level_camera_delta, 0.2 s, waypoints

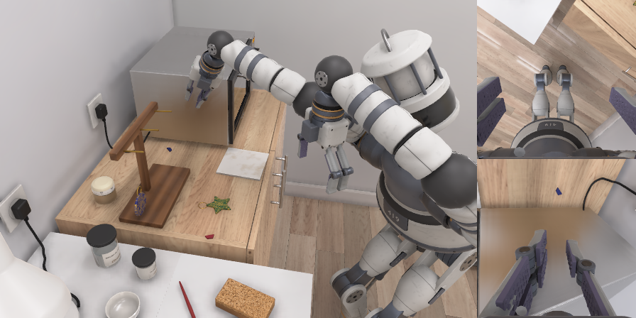R -129 556 1059, -37 84 40, -92 -39 -3, 24. L 176 541 682, 0 100 0, -42 0 91, 120. Camera 777, 0 59 80, 100 0 0

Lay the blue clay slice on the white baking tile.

R463542508524475495500 L500500500
